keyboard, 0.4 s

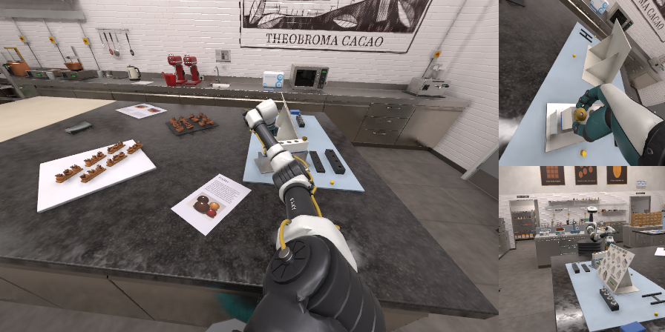R 96 399 771, 1 100 0, 29 0 96, 28, tips 15 26 124, 24 68 126, 6 70 126, -10 42 57, -22 42 51. Base. Head -58 34. Camera 563, 2 58 81, 100 -3 0

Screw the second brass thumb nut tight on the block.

> r1 q31 ring 1 -1 3 little 0 -1 2
